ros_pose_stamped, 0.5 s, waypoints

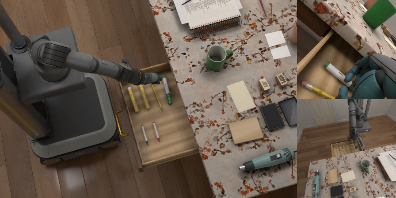R 454 -169 700, 6 3 -100, 98 -17 5, 3, tips 15 28 89, 16 50 90, 5 36 62. Camera 307 -861 2372, 6 35 -94, 96 -27 -4
pose: {position: {x: 0.4545, y: -0.1690, z: 0.6999}, orientation: {x: 0.764, y: 0.644, z: 0.029, w: 0.008}}
gripper: {position: 0.0028}
thumb: {thumb_x: 0.0148, thumb_y: 0.0278, thumb_z: 0.0886}
index: {index_x: 0.0158, index_y: 0.0502, index_z: 0.0897}
middle: {middle_x: 0.0050, middle_y: 0.0363, middle_z: 0.0618}

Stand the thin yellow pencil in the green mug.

pose: {position: {x: 0.4593, y: -0.1665, z: 0.6818}, orientation: {x: 0.682, y: 0.731, z: 0.006, w: 0.006}}
gripper: {position: 0.0092}
thumb: {thumb_x: 0.0145, thumb_y: 0.0241, thumb_z: 0.0904}
index: {index_x: 0.0149, index_y: 0.0550, index_z: 0.0913}
middle: {middle_x: 0.0050, middle_y: 0.0366, middle_z: 0.0628}
